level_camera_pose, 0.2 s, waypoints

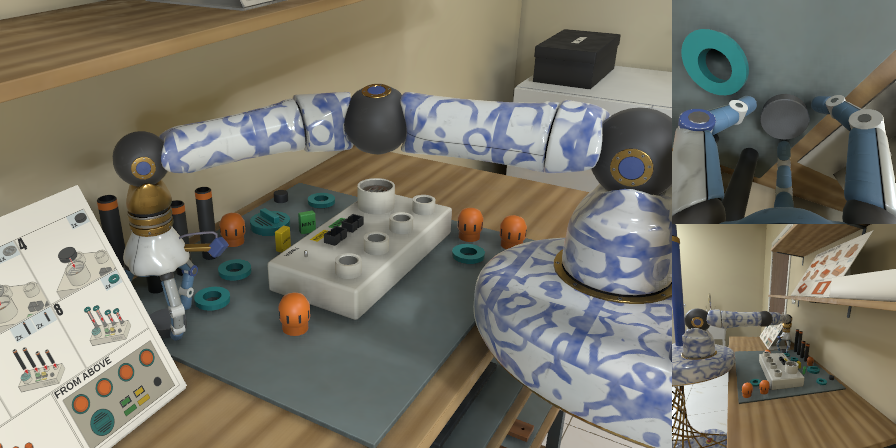R -266 585 873, 0 100 0, -48 0 -88, 71, tips 0 -43 146, 37 22 147, -38 22 146. Base. Camera 1433, -1 45 89, 100 2 0
R434646468500600500452500412071t500500500i500500500m500500500 B500500500

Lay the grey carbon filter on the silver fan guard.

R434646468500600500452500412062t500505500i496497500m504498500
